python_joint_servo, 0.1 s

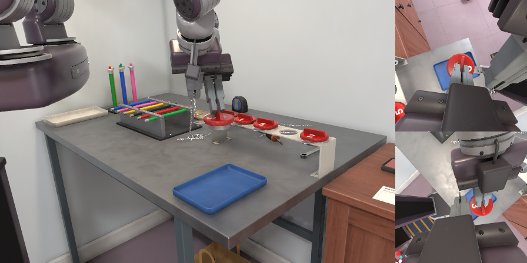R joints -2 -1 65 90 59 40 -135, 377 -56 247, 3 56 -83, 100 -7 -1, 3. L joints -17 30 41 83 69 37 -135, 428 -57 204, -2 -58 -82, -100 2 1, 7. Torso joints 856. Base. Camera 248 -763 393, 17 93 -32, 98 -20 -6
right.servo_j([-0.028, -0.026, 1.130, 1.563, 1.029, 0.707, -2.356])
right.gripper.move(0.003)
left.servo_j([-0.305, 0.519, 0.717, 1.457, 1.203, 0.640, -2.353])
left.gripper.move(0.007)
torso.move(0.856)
base.move(0.000, 0.000, 0.000)

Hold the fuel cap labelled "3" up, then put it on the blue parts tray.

right.servo_j([-0.021, -0.019, 1.134, 1.549, 1.029, 0.733, -2.384])
right.gripper.move(0.000)
left.servo_j([-0.307, 0.517, 0.720, 1.457, 1.204, 0.645, -2.361])
left.gripper.move(0.000)
